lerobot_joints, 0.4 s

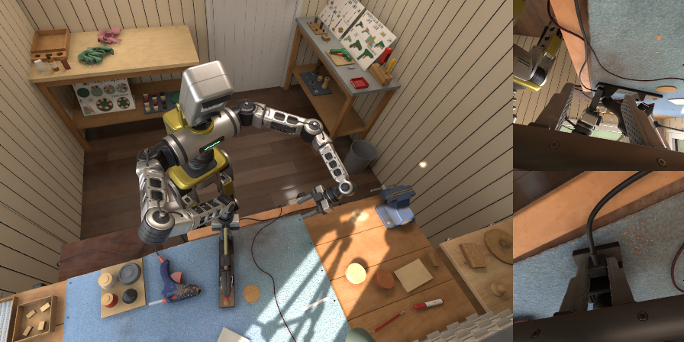R joints 108 25 -126 125 -105 68 -44, 359 -122 940, 21 -15 -96, 58 82 0, 23. L joints 88 39 -98 58 141 -91 74, 495 185 1033, -35 -66 -67, 86 -51 4, 60. Torso joints 471. Base. Camera 680 -348 2030, -38 42 -83, 65 76 9
{"right_j1.pos": 107.6, "right_j2.pos": 25.0, "right_j3.pos": -126.5, "right_j4.pos": 124.5, "right_j5.pos": -104.9, "right_j6.pos": 68.0, "right_j7.pos": -43.9, "right_grip.pos": 21, "left_j1.pos": 88.0, "left_j2.pos": 39.1, "left_j3.pos": -97.8, "left_j4.pos": 58.1, "left_j5.pos": 140.9, "left_j6.pos": -91.3, "left_j7.pos": 74.1, "left_grip.pos": 54, "t1.pos": 470.7, "forward.pos": 0.0, "left.pos": 0.0, "turn_left.pos": 0.0}

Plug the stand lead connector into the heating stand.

{"right_j1.pos": 108.4, "right_j2.pos": 25.3, "right_j3.pos": -126.1, "right_j4.pos": 125.0, "right_j5.pos": -104.2, "right_j6.pos": 68.3, "right_j7.pos": -44.5, "right_grip.pos": 38, "left_j1.pos": 89.3, "left_j2.pos": 45.4, "left_j3.pos": -100.0, "left_j4.pos": 62.2, "left_j5.pos": 132.7, "left_j6.pos": -88.3, "left_j7.pos": 57.6, "left_grip.pos": 54, "t1.pos": 466.9, "forward.pos": 0.0, "left.pos": 0.0, "turn_left.pos": 0.0}
